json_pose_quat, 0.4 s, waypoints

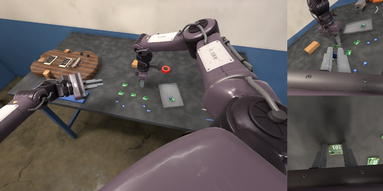R 573 -407 863, 4 4 -100, -77 64 0, 29. L 588 -164 1017, -17 -95 -25, -85 27 -45, 9. Camera 116 -49 1493, 47 -38 -79, -63 -78 0
{"right": {"position": [0.573, -0.407, 0.863], "rotation": [0.025, -0.425, 0.905, 0.012], "gripper": 0.029}, "left": {"position": [0.588, -0.164, 1.017], "rotation": [0.364, 0.347, -0.709, 0.494], "gripper": 0.009}}

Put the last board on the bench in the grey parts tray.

{"right": {"position": [0.572, -0.398, 0.889], "rotation": [0.024, -0.425, 0.905, 0.009], "gripper": 0.000}, "left": {"position": [0.584, -0.172, 1.021], "rotation": [0.363, 0.367, -0.701, 0.492], "gripper": 0.000}}
